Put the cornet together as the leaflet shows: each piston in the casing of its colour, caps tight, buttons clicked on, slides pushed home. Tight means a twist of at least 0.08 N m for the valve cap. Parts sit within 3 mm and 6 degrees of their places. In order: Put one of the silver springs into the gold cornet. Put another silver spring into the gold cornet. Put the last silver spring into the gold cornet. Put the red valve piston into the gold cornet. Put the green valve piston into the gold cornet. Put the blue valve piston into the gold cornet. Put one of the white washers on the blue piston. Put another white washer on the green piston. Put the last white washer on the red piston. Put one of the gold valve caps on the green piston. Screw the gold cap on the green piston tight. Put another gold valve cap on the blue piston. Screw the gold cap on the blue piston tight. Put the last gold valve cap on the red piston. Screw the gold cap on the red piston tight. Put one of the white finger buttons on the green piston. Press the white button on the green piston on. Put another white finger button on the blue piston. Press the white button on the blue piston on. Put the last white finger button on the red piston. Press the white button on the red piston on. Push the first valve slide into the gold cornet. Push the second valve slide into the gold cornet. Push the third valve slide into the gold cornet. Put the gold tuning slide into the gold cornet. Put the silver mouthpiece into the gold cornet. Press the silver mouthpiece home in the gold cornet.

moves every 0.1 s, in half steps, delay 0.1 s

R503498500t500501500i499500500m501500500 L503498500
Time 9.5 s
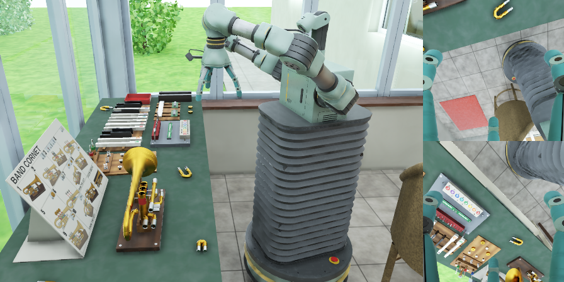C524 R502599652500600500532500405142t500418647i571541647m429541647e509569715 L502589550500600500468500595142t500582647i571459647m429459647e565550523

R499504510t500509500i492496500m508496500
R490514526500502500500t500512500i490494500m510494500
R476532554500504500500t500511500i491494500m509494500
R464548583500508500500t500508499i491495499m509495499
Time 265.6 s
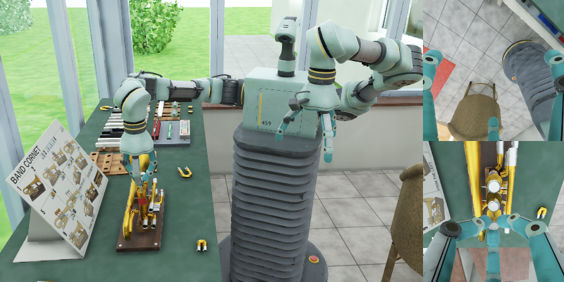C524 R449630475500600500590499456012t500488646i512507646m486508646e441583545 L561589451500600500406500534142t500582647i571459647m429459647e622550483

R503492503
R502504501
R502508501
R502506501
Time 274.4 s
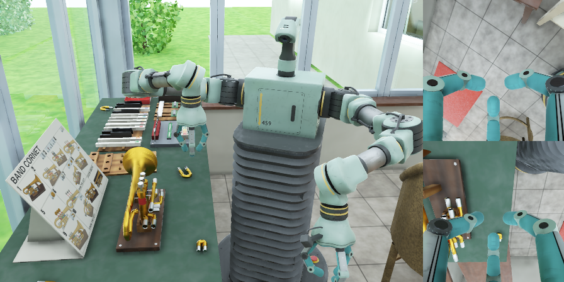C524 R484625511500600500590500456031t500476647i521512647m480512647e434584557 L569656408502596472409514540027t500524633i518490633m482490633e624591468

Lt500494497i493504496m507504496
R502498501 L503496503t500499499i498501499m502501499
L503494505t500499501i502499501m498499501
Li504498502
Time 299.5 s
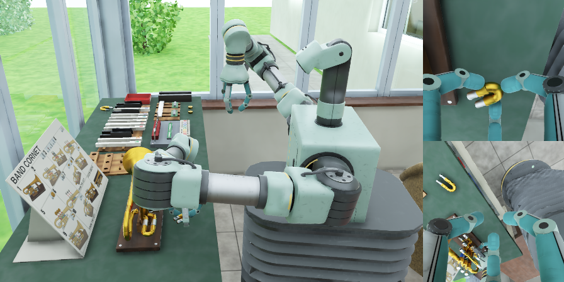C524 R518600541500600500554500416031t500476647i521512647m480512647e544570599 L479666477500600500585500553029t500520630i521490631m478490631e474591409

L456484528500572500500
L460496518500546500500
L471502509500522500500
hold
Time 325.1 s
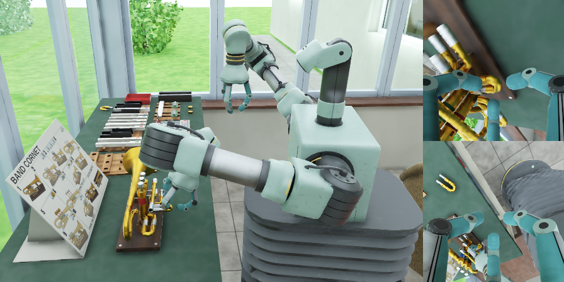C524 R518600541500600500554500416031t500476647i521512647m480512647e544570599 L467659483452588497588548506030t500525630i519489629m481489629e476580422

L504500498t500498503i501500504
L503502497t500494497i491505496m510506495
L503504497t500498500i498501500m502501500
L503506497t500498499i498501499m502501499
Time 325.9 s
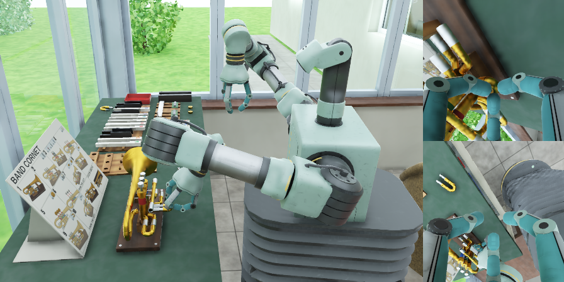C524 R518600541500600500554500416031t500476647i521512647m480512647e544570599 L468661483446584497584554506012t500516630i511493629m489494629e477578427

L491498498i504498503m495497503
L490496496m494496504
L489494498t500501501m497498502
L487492497
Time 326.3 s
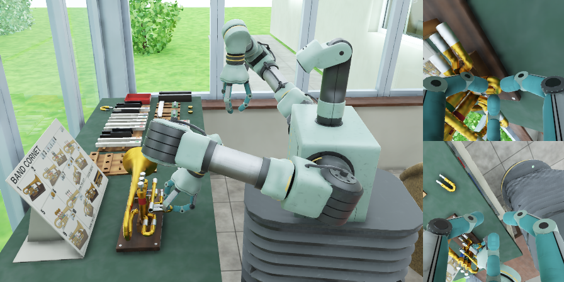C524 R518600541500600500554500416031t500476647i521512647m480512647e544570599 L467661483446584497584554506020t500519633i515492632m484491632e477579426

L487492497t500498500
Lt500496499
Lt500494498
Lt500492497
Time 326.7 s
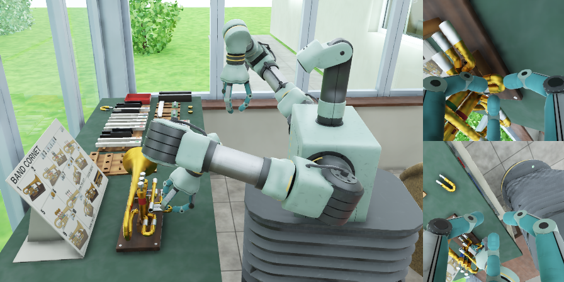C524 R518600541500600500554500416031t500476647i521512647m480512647e544570599 L466661483446584497584554506024t500524635i515491633m484491633e477579425

Lt500491496
Lt500490495
Lt500489495
Lt500488494
Lt500487494
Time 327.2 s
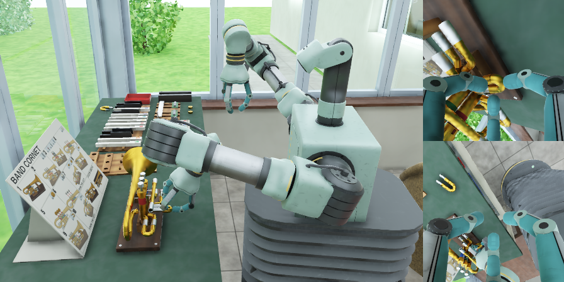C524 R518600541500600500554500416031t500476647i521512647m480512647e544570599 L466661483446584497584554506023t500523635i515491633m484491633e477579425

L489494498t500487493
L484494497t500487493
L480494496t500487493
L477494496t500487493
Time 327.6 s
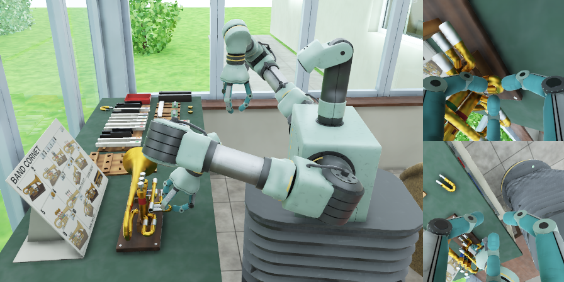C524 R518600541500600500554500416031t500476647i521512647m480512647e544570599 L466661483447585497584553505022t500521634i515491633m484491633e477579425

L474492496t500487493
L477494496t500487493m501500500
hold
L480496496500498503500m502501500
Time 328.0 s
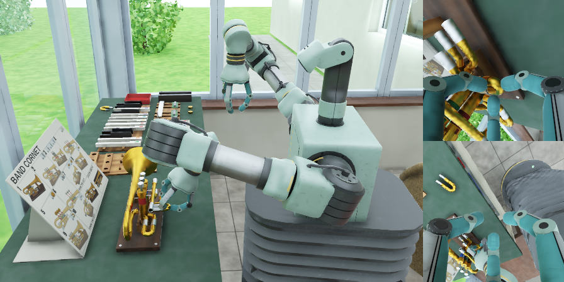C524 R518600541500600500554500416031t500476647i521512647m480512647e544570599 L464660483447585497584553505022t500520633i516491632m483491633e477578425

hold
Lt500486492
hold
Lm502501499
Lt500485492m503501499
L480498496
L480500496
Lt500484491
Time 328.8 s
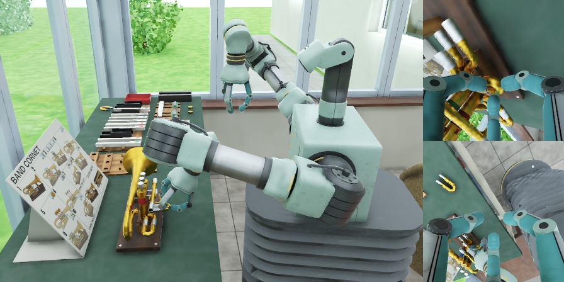C524 R518600541500600500554500416031t500476647i521512647m480512647e543570599 L464660483447585496584553505022t500520633i516491633m483491633e477578425

L480502496i499500500
hold
Lt500484491m504502499
hold
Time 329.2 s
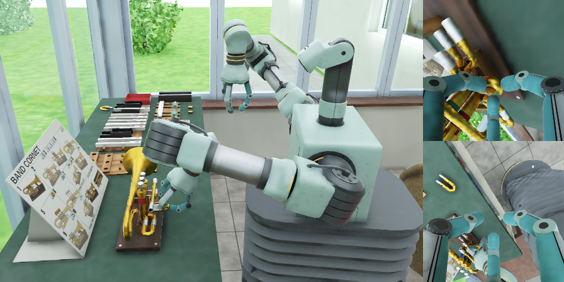C524 R518600541500600500554500416031t500476647i521512647m480512647e543570599 L464660483446584496584554505022t500519633i516491633m483490633e477579425

Lt500483490
Li498500500
hold
L483500495t500483490i498501500
L480500496
L480502496m505503499
L480504496i497501500
Lt500482489m505504499
Li497502500
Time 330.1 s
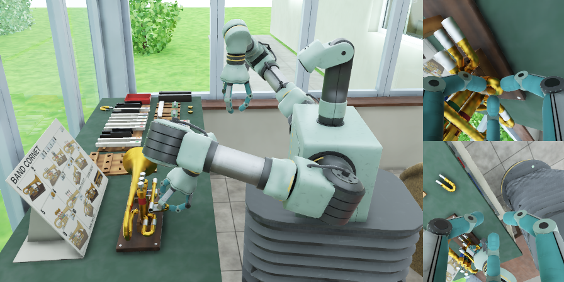C524 R518600541500600500554500416031t500476647i521512647m480512647e543570599 L463661483446584496584554505022t500519633i516490633m483490633e477579425

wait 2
Rt500497501i503501501m497502501 Lm506505499
Rt500483504i515508504m485509504 Lt500482488
Rt500463505i533519505m467519505 L483502495i497503500
Rt500453500i543525500m457525500
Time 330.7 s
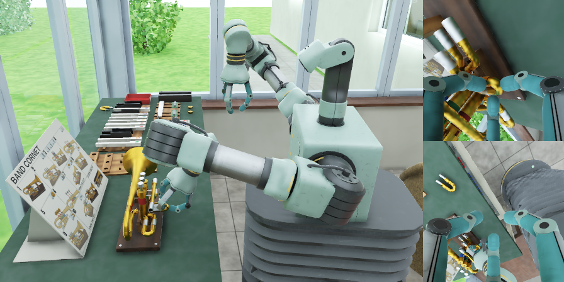C524 R518600541500600500554500416040t500471648i524514648m476514648e543570599 L463661483446584496584554505022t500519633i516490633m483490633e477579425

Rt500459496i537522496m462522496 Li496503500
Rt500475494m477513494
Rt500489497 Lt500481487m507506498
hold
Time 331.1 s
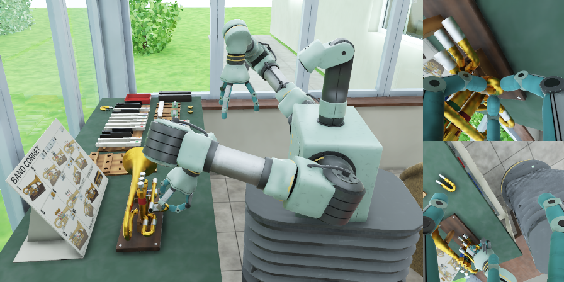C524 R518600541500600500554500416141t500421648i568539648m432539649e543570599 L463661483446584496584554505022t500519634i516490633m483490633e477579425

hold
Lt500481486i496503499
R496496499500494500500t500513500i493496500m507496500 L488502495t500484487i499502499m504504498
R490490499501484498500i490494500m510494500 L498500496t500485487
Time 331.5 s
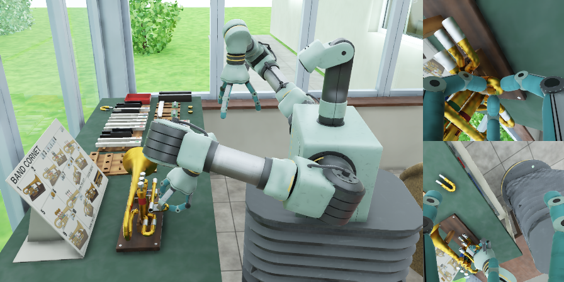C524 R518600541500600500554500416142t500417647i571541647m429541647e543570599 L463661483446584496584554505022t500519634i516490633m483490633e477579425

R479500503501462498500m510494499 L510496498i500501500
R468526506501438496500t500507499i492495499m509495499 L524490500t500486487i500502500m503504499
R460554512502416494500t500506500i492495500m510495500 L536482502t500487488e504494511
R457570515502406494500t500505500i491495500m511494500 L543472503t500490490m502504498
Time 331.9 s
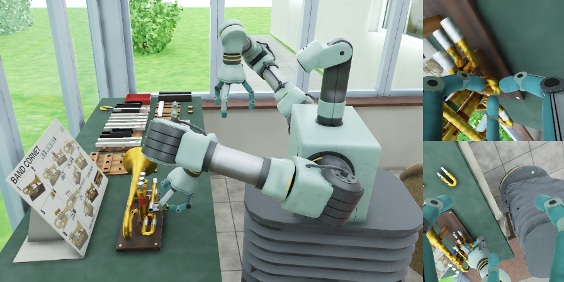C524 R515601542501600500568499426121t500431647i560535647m441534646e543570599 L464661482446584496584554506022t500516631i518489634m483490633e477578426

R456576517502400494500t500505500i490494500m511494500 L548466491500500497500t500508506i500499499m498499500
R456576514502400494500t500506500i491495500m510494500 L548460473501500493500t500513511i501498500m496497501
R453576514502400494500t500507500i491495500m510494500 L544452441500500484500t500513510
R451576513502400494500t500508500i490494500m510494498 L539444407503500476500t500508505
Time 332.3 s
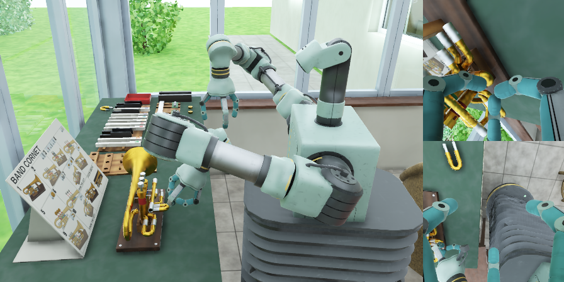C524 R507613545504600503596496473098t500439647i549528647m453527646e541574599 L471656482447585496584553506018t500513628i517491632m484492632e478575426

R451576513502400494500t500508500i490494498m510494494 L535438382502500470500
R451576513502400494500t500509499i490494493m510494490 L534434367504500466500
R451576513501400493500t500509500i490494489m511493488 L535432363502500464500m500499500
R451576516499400492500t500511496i490494488m510494492 L537430362502500464500
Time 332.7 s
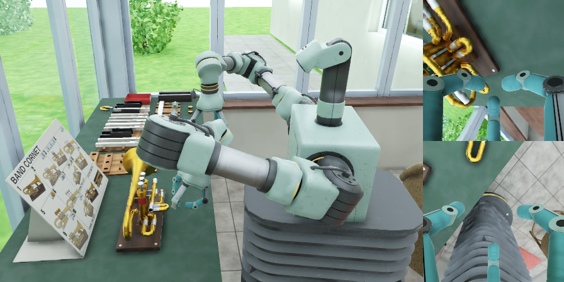C524 R499626548506600507595492529073t500449647i537521645m466520641e537578599 L478647465460592498591540507025t500521633i518490633m482490633e479569404

R453576514499400489500t500512492i490494492m510494496 L537432362502500464500
R451576516498400487500t500512489i490495496m509495499 L537432362502500464500
R453576514498400485500t500512489i491495498m505497499 L535434366502500464500
R451576516498400485500t500510493i495497499m505497499 L533438375502500464500
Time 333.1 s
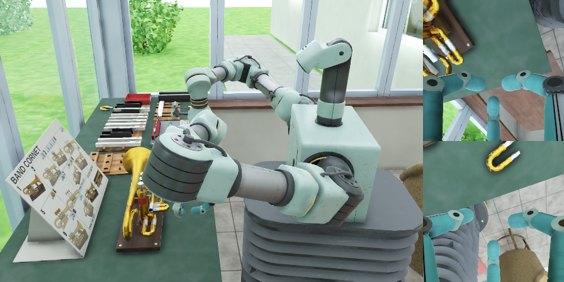C524 R491640551507599510564488576044t500463639i525514633m478513633e533582598 L484636442479598499598521507026t500521633i518490633m482490633e489566374

R451576516498400485500t500507497i496497500 L529448392502500470500
R451578516496400486500t500505500m502499500 L522458415501500477500
R453578517496400486500t500505500i498499500 L516472442500500484500
R453576517496402486500t500505500
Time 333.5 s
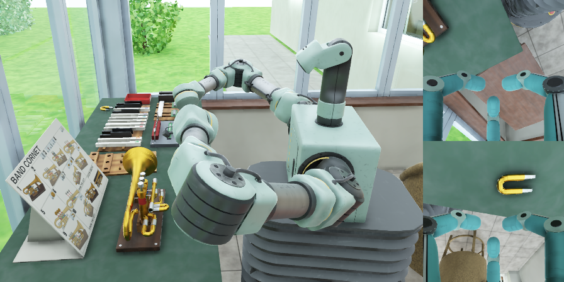C524 R482653553510599513511486598029t500474633i519510633m482510632e526585595 L489627423496600501600504507026t500521633i518490633m482490633e503567354

R457570515498410487500t500503499i498499499m502499499
R463558512499424489500t500505497i493496496m507496496
R474540509499444492500t500501499i498499499m502499499
R488520505498468496500t500505498i494497497m506497497 L503496500
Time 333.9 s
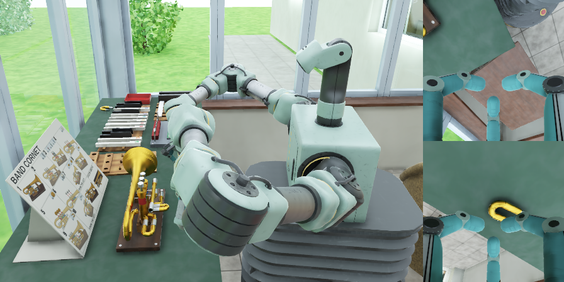C524 R475665556510598517459488591022t500479632i516509632m484509632e520588591 L490625420500600501600500507026t500521633i518490633m482490633e506568351

R496506502t500500502i504502502m496502502
hold
hold
Ri502501501
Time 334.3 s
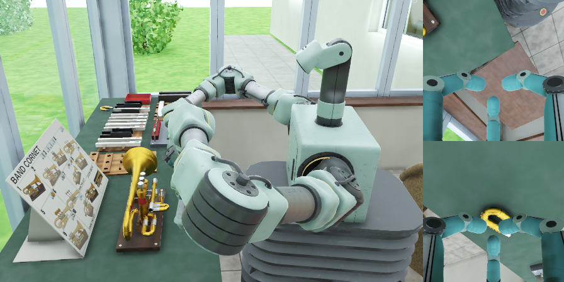C524 R473668557510598518447490584020t500481632i515509632m485509631e519589590 L490625419500600501600500507026t500521633i518490633m482490633e506567351

R503500500
R503512500500502500500
R504524498502504501500
R504534498502506501500
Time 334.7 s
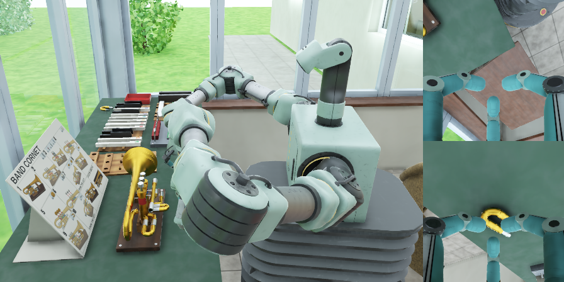C524 R473669557510598518447490584023t500480633i517510632m483510632e519590590 L490625420500600501600500507026t500521633i518490633m482490633e506567351

R501538498502506501500
R501534498500506500500
R503528500
R503522500
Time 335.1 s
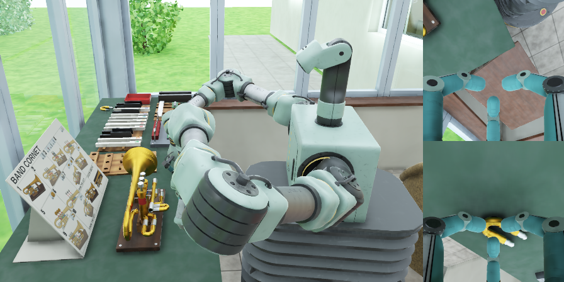C524 R473675557510598518450489586024t500480633i517510632m483510632e517593589 L490625420500600501600500507026t500521633i518490633m482490633e506567351

R503520500t500505500i496498500m503498500
R500514500t500506500m504498500
Ri496498500m504498500
Rt500504500i496498500m504498500
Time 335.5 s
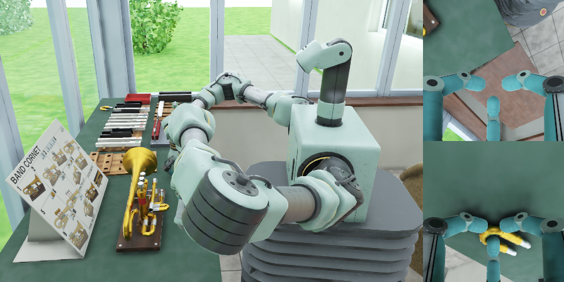C524 R473679557511598518450490586018t500484633i515508633m485509632e517596589 L490625420500600501600500507026t500521633i518490633m482490633e506567351

R503498500t500499500i496498500m500500501
Rt500500499i499500500m501500500
Rt500502498i497499497m504498497
Rt500504498i495497496m506497496
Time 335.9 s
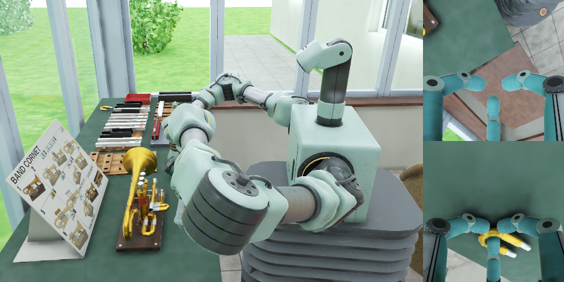C524 R473679557510598518450490586014t500485633i513507633m486508633e517596589 L490625419500600501600500507026t500521633i518490633m482490633e506567351

Rt500503498i497498497m504498497
Rt500502499i497499498
hold
Rm504497498
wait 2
R501480498500502500500m504497497
